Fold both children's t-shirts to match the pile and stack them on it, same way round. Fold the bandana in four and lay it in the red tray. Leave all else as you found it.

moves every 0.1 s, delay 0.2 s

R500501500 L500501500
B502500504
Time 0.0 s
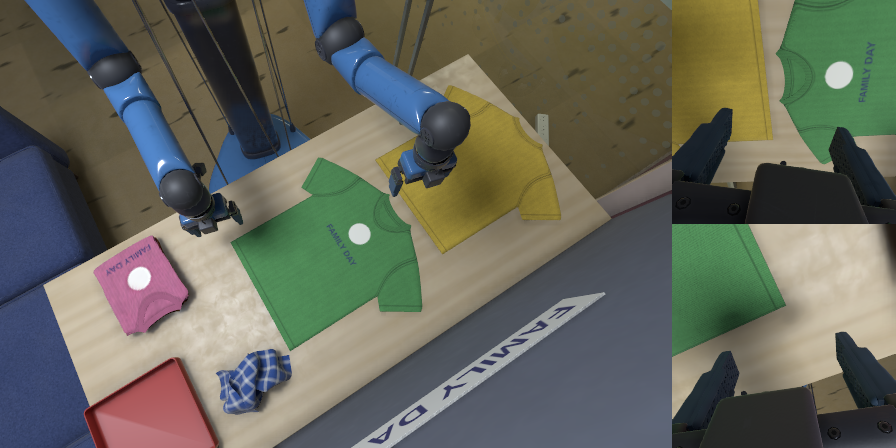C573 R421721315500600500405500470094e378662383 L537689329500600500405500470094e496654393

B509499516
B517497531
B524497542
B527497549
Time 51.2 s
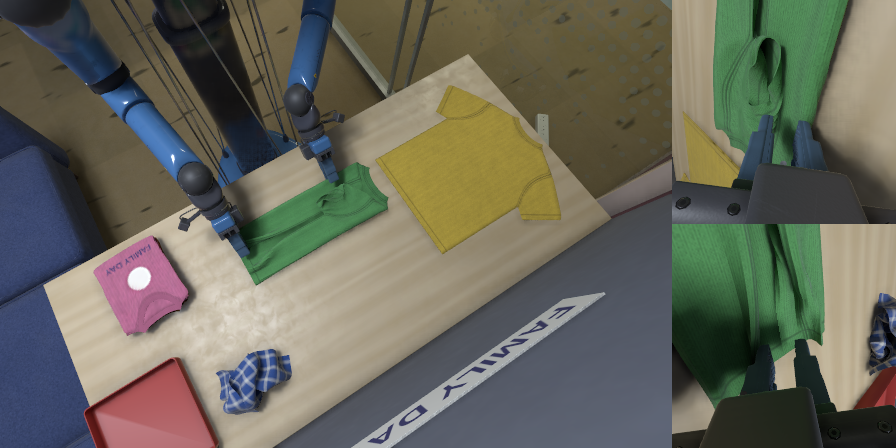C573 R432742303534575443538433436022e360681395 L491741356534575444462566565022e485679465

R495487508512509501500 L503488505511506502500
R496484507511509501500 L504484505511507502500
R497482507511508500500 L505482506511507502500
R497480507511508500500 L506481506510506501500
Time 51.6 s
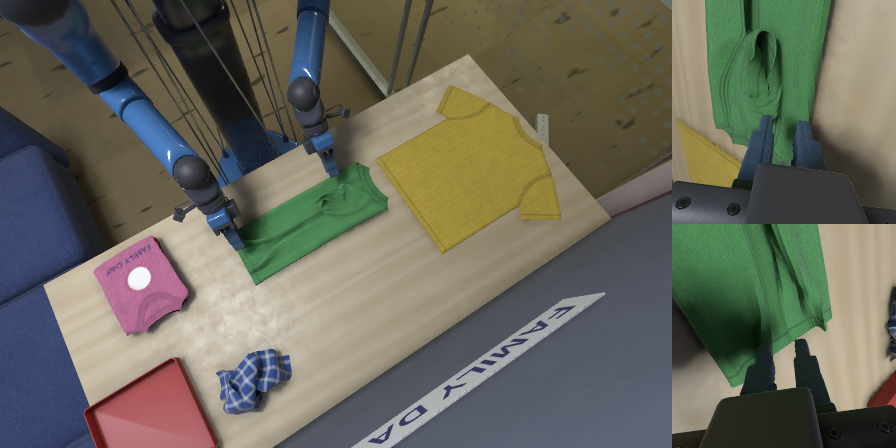C573 R430736307527583451530445422022e359681395 L492736358528583452466555576022e481679466

R497480506510507501500 L506480505509505501500
R498481505509506501500 L506481505508505501500
R499483504507506501500 L506484504507504501500
R499486503506505501500 L505487503506503501500
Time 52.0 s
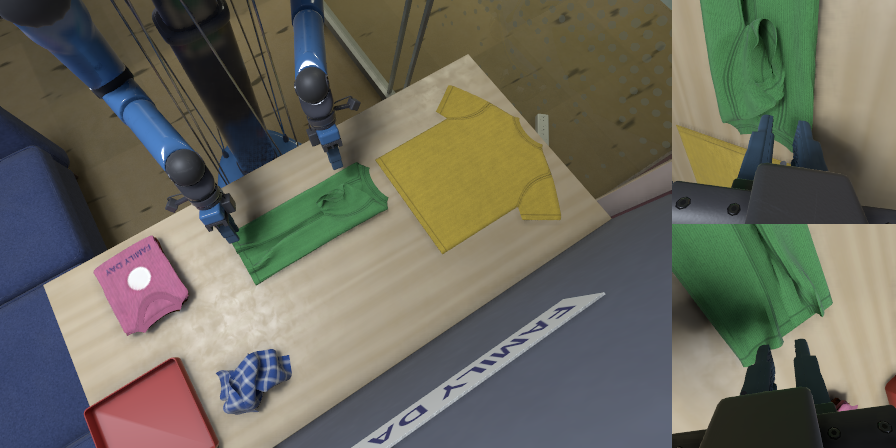C573 R429727310522590462521458412022e362683392 L494727361522590463473543586022e474681462

R499493501 L503493502504502501500
L501498500
hold
hold
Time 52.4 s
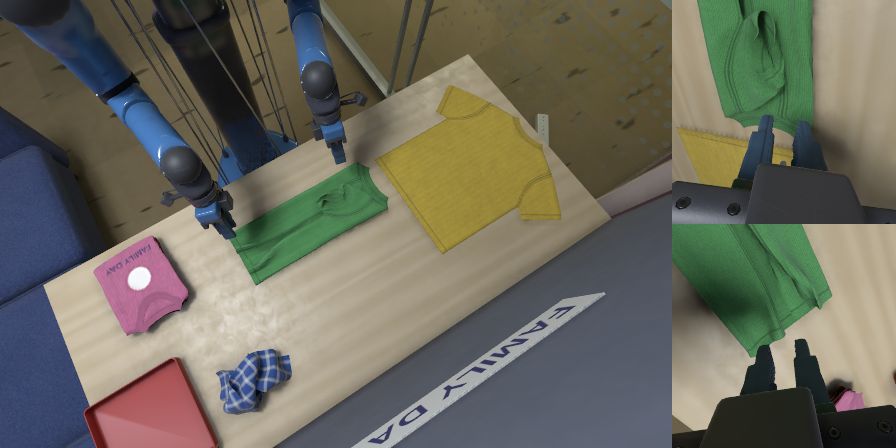C573 R428722311519593467516464408022e365684389 L496722362519593468476536590022e472682458

hold
R500500500
R500498500 L500499500
R500493500e500492500 L500493500e500492501
R500486500e500483501 L500485500e500483501
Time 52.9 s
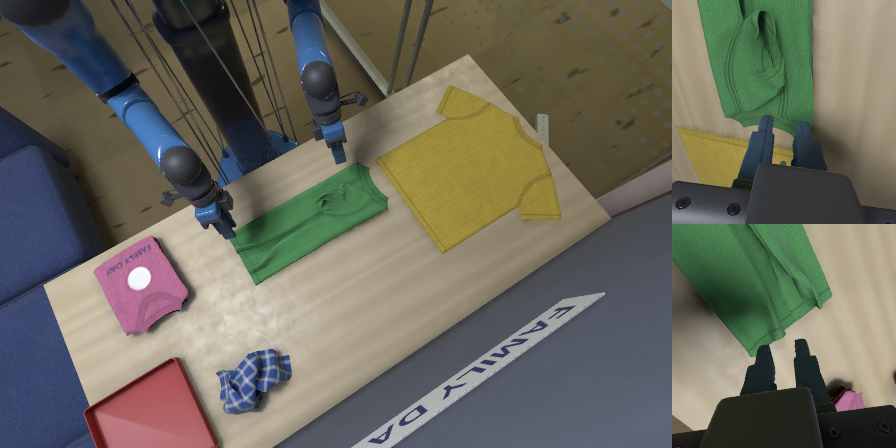C573 R428722311519593467517464408022e365684389 L496722362519593468476536590022e472683458

R500479501e500479500 L500479500e500479500
R500475501e501480499 L500475500e500480499
R500477500e501480500 L500477500e500480500
R500481500e501480500 L500481500e500479501
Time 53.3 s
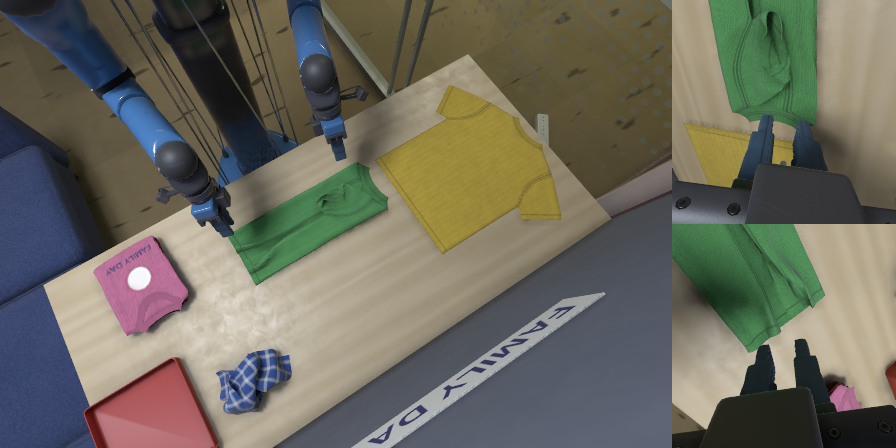C573 R428716312519593467517464408022e365679389 L496716362519593468476536590022e472677458

R500481500e501480500 L500481500e500479501
R500481500e501480500 L500481500e500480500
R500482500e500480501 L500482500e500480500
R500487500e500480502 L500487500e500479502
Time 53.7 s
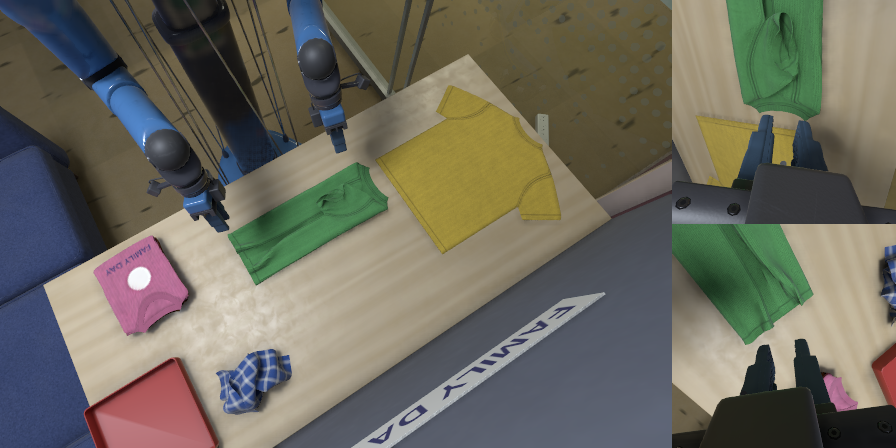C573 R428706312519593467517464408022e366670389 L496706362519593468476536590022e472668457

Re500487502 L500494500e500487502
R500500500
hold
hold
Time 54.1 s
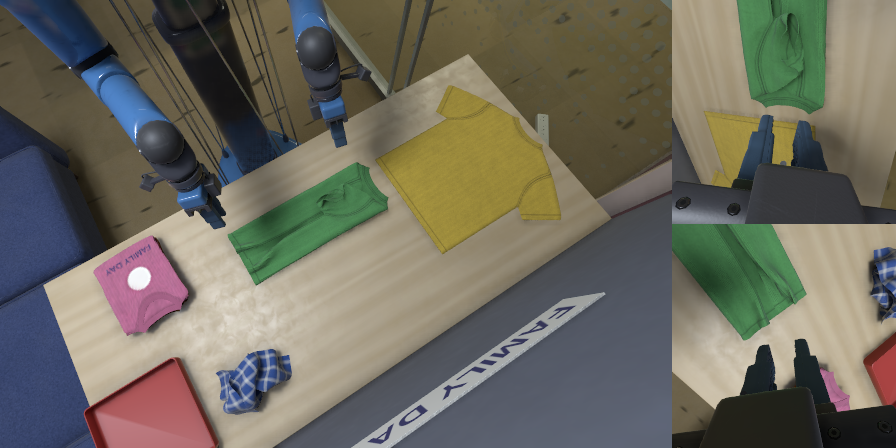C573 R428700312519593467517464408022e365662389 L496700362519593468476536590022e472660458

R500500500
hold
B499503497
B497508493
B495515487
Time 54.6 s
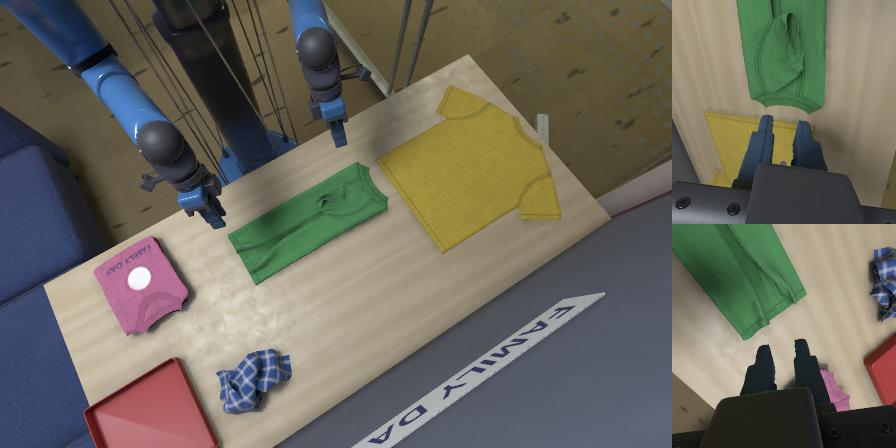C573 R428700312519593467517464408022e365662389 L496700362519593468476536590022e472660458

R501500502500500500500 B493521482
B491527477
B489532472
B488536468
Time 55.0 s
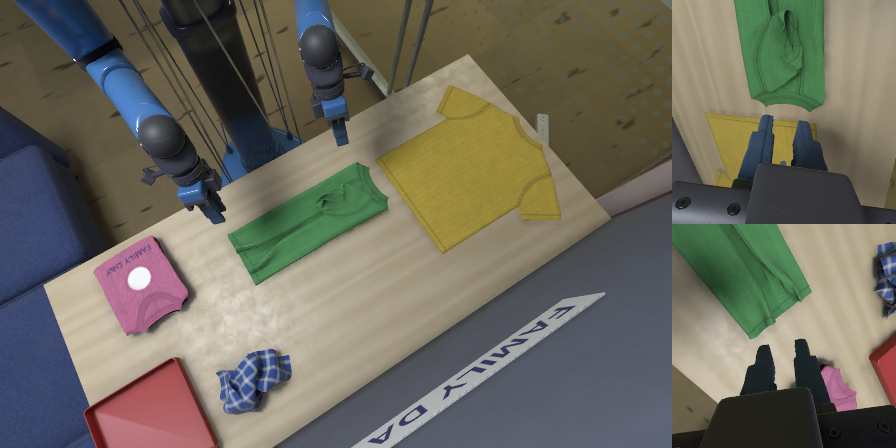C573 R428700315518593467513464407022e368662396 L497700363519593468479536591022e477660460

B487540465
B487542463
L501501500 B486544461
B486545460
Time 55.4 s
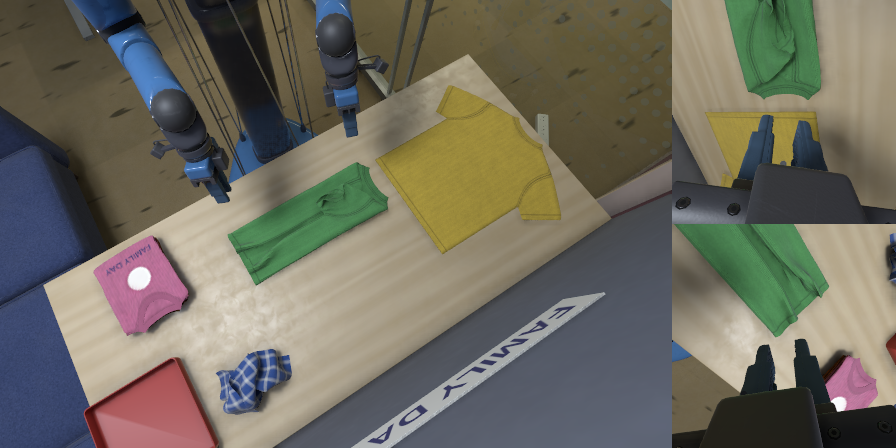C573 R430700328515593465504464407022e378662414 L504700369515593466488536593022e492660467

R501500500 B485546460
B486545461
B486543463
B487540465
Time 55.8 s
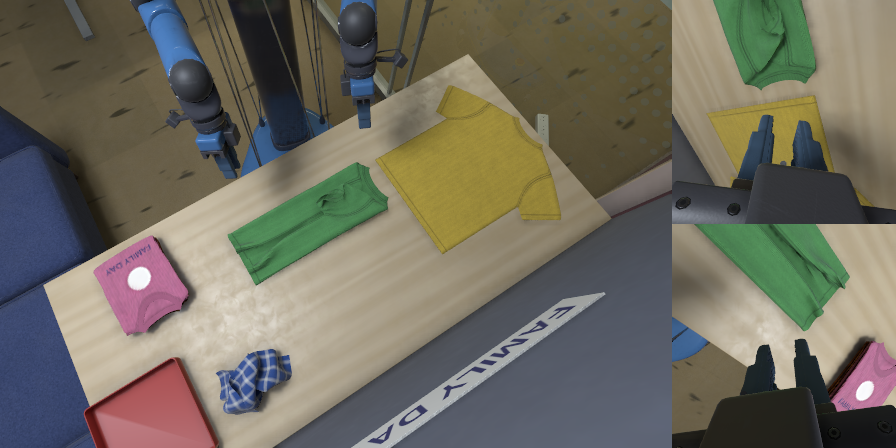C573 R434700343511593464493464407022e393662435 L512700375511593464499536593022e513660474

B488537467
B490533470
B491528475
B492522480
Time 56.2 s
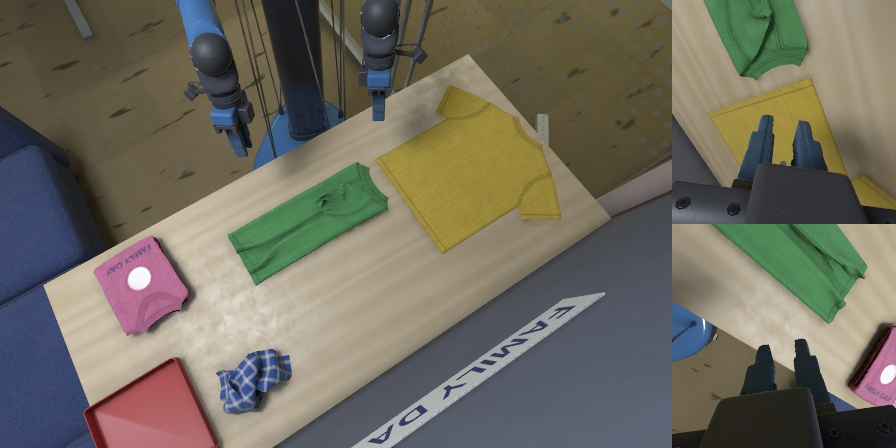C573 R439699357506593463483464408022e408662452 L520700379507593463510536593022e532660477

B494517485
B496511491
B499504496
hold
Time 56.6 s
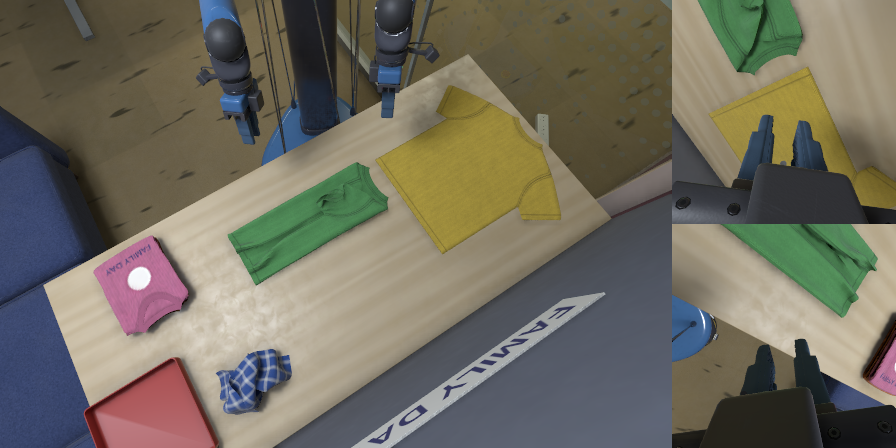C573 R443699364504593462477464410022e418662461 L526700381504593463516536592022e543660478

hold
hold
hold
hold
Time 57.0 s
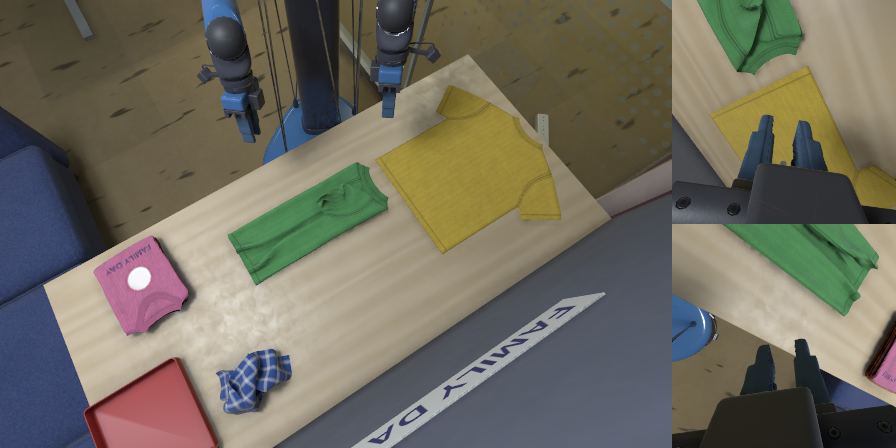C573 R443700364504593462476464410022e419662461 L525700381504593463516536592022e544660478

hold
B501502507
B502506521
B502512537
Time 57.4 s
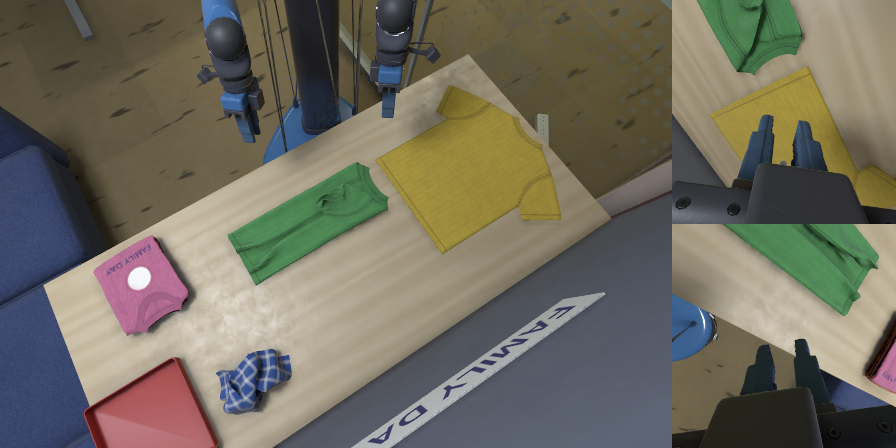C573 R443700364504593462476464410022e419662461 L526700381504593463516536592022e544660478

B503517551
B504520561
B504522567
B504523568
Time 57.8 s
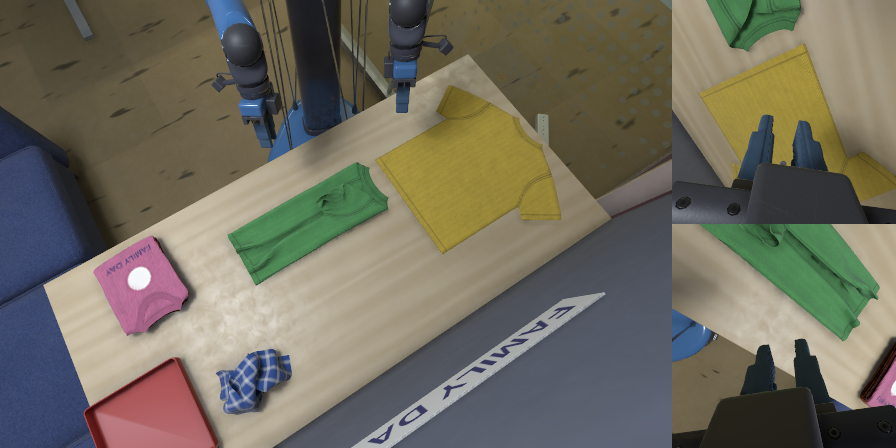C573 R457700360508593463485464408022e424662455 L537699385508593464507536593022e546660484

B504522566
B503519560
B502515550
B502511537
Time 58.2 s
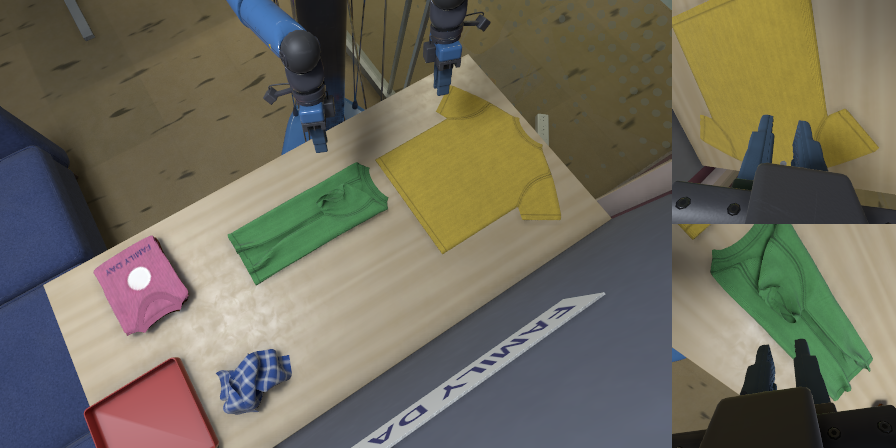C573 R489700358515593465505464407022e436662443 L562700399515593466487536593022e550660497

B501507521
hold
hold
hold
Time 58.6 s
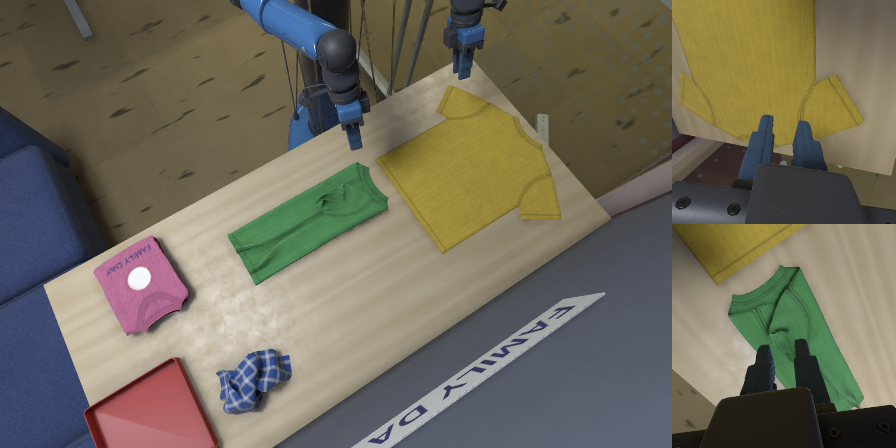C573 R506700360519593467516464408022e443662438 L574700409519593468477536590022e550660505

hold
hold
hold
hold
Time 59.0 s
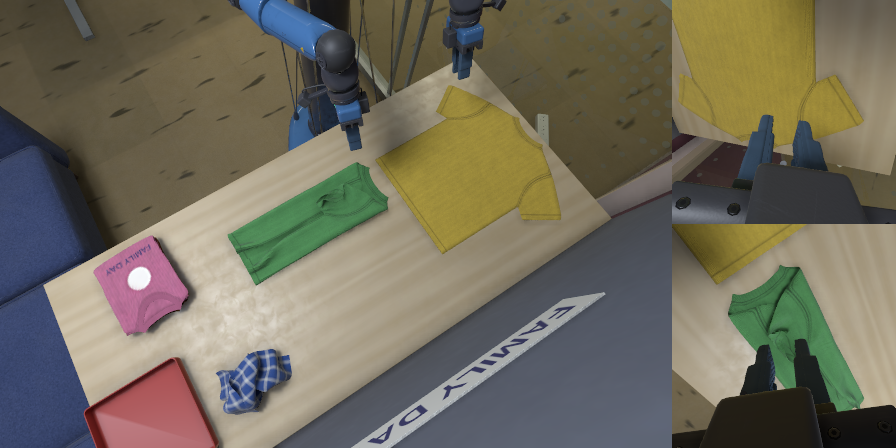C573 R505700359519593467516464408022e443662438 L573699409519593468477536590022e550660505

R500504500e500503500 L500504500e500503500
R499511500e500510500 L499511500e500510500
R499519500e500517500 L499518500e500517500
R500524500e500520500 L500524500e500520501
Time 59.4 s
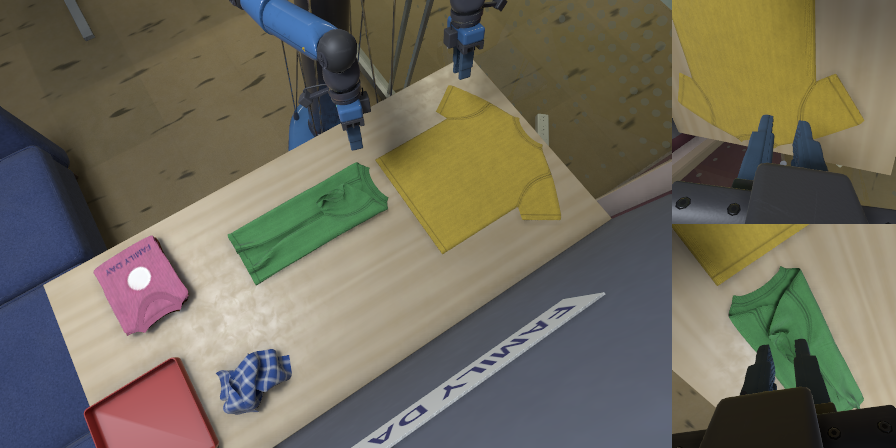C573 R505700360519593467516464408022e443662438 L574700409519593468477536590022e550660505

R500525500e500520501 L501526500e500520501
R500523500e500520501 L501523500e500520500
R500522500e500520500 L500521500e500520500
R500520500e500520500 L499520500e500520500
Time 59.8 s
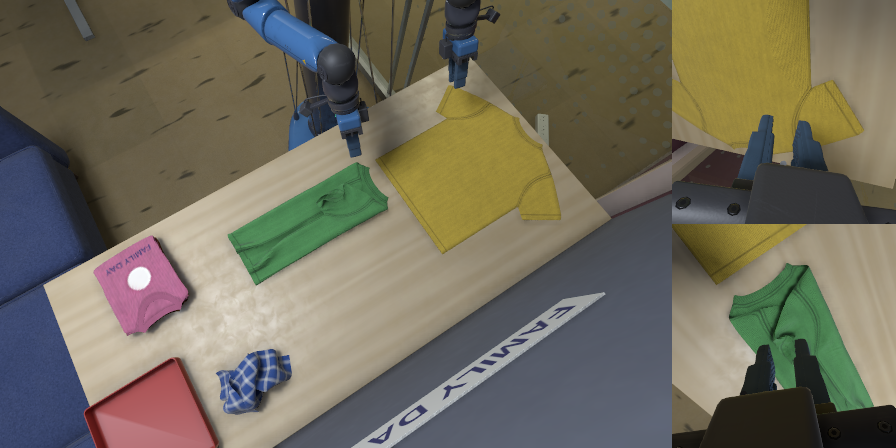C573 R505710360519593467516464408022e443670439 L573710409519593468477536590022e550668506

R500520500e500520500 L499520500e500520500
R500519500e500520499 L500519500e500520500
R500513500e501520499 L500513500e500520499
R500505500 L500506500
